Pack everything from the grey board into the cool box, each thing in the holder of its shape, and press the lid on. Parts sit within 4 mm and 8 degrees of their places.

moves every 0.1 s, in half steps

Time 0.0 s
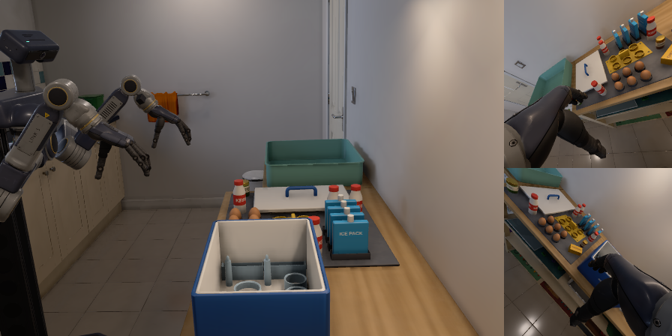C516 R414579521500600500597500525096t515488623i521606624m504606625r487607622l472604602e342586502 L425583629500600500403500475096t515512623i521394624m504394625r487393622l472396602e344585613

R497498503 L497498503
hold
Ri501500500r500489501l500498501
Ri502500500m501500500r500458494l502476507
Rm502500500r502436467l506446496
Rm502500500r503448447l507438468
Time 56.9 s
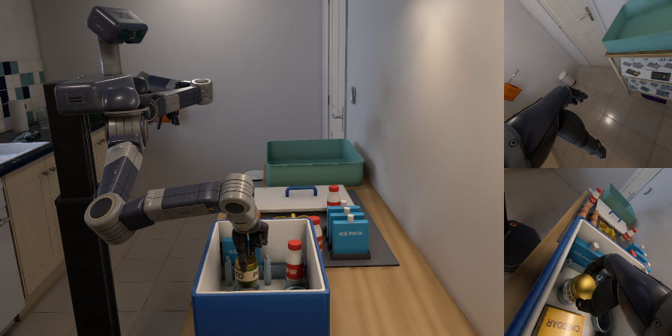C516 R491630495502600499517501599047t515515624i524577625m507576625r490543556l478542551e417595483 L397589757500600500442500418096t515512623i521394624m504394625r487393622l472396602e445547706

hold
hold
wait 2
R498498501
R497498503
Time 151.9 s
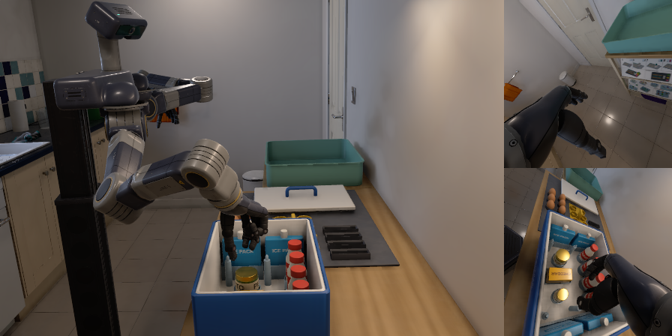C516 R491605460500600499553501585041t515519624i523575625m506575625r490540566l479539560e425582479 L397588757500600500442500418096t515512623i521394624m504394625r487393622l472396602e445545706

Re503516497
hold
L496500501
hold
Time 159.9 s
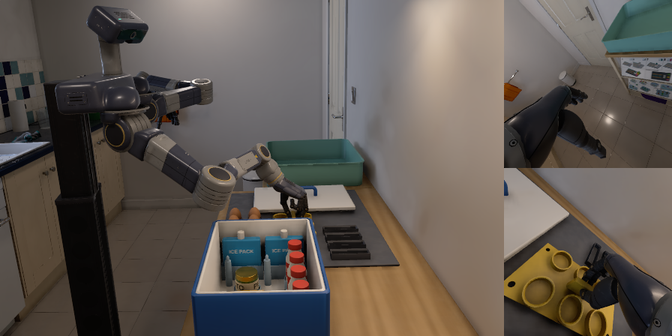C516 R528639590500600500600500500006t515534624i523555625m506555625r491541558l479540553e472589516 L397589757500600500442500418096t515512623i521394624m504394625r487393622l472396602e444547706

R499442498
R499452498
R499470498t502523491r500501499l500501499
R499486498
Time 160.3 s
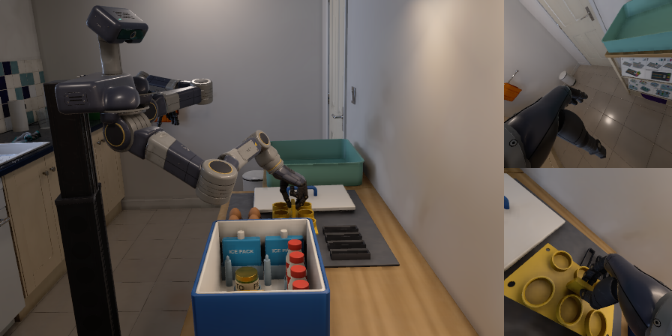C516 R528629590500600500600500499006t515534624i523555625m506555625r490541557l478541551e474585515 L396589758500600500442500418096t515512623i521394624m504394625r487393622l472396602e444547706

hold
hold
R496482495
R496460493
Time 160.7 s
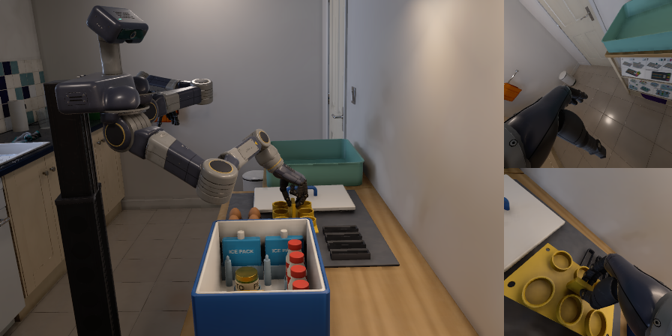C516 R528627590500600500600500500006t515534624i523555625m506555625r490542556l478542551e474585515 L397589757500600500442500418096t515512623i521394624m504394625r487393622l472396602e444547706

R493434482e508468488
R490416467e504458478
R483412446e490462458
R475420429e477468446
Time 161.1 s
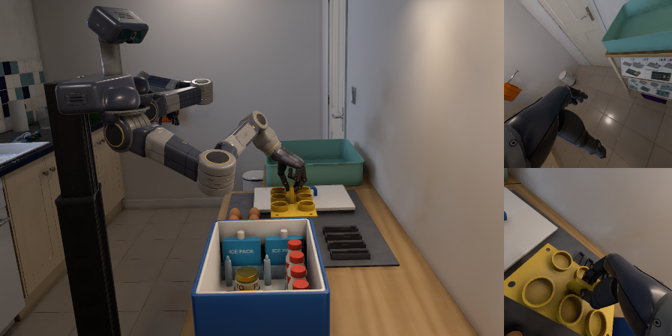C516 R526611583500600500600500499006t515534624i523555625m506555625r490542556l478542551e474577510 L397589758500600500442500418096t515512623i521394624m504394625r487393622l472396602e444547706

R471436414e462476435
R471448406
R470458401
R469466400
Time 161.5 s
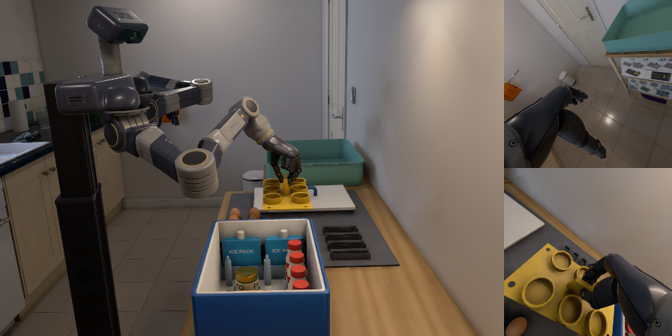C516 R521601566500600500600500500006t515534624i523555625m506555625r490542556l478542551e463574495 L396589757500600500442500418096t515512623i521394624m504394625r487393622l472396602e444547706

R466474397e422502438
R468480396e415504441
R468484396e411510450
R466488397e409514459
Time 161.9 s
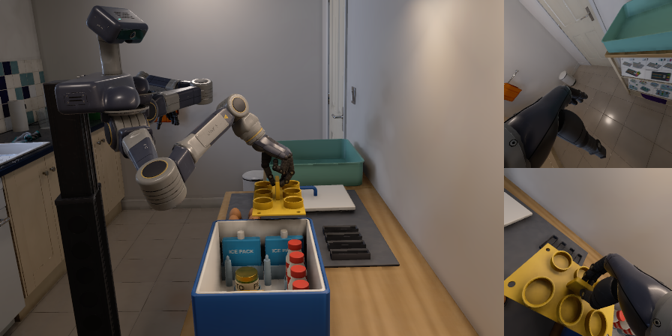C516 R513595541500600501600500500006t515534624i523555625m506555625r490542556l478542551e444576482 L396589757500600500442500418096t515512623i521394624m504394625r487393622l472396602e444547706

R466490397e409516468
R468490396e410518475
R468492396e415516484
R465492395497500500500e420514490
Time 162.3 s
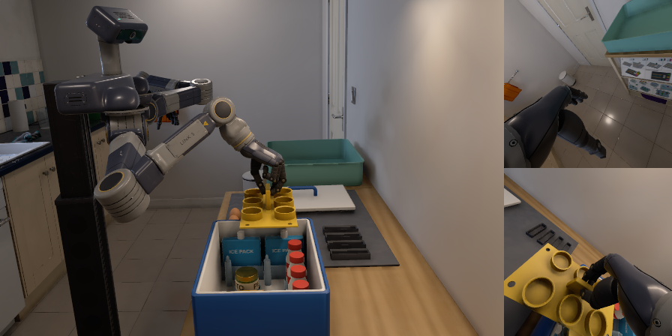C516 R506594519500600501600500500006t515534624i523555625m506555625r490542556l478542551e424580477 L396589757500600500442500418096t515512623i521394624m504394625r487393622l472396602e444547706

R466492397e427512495
R468492396e438514501
R468498396500500500500e456538514
R468512398e478564527
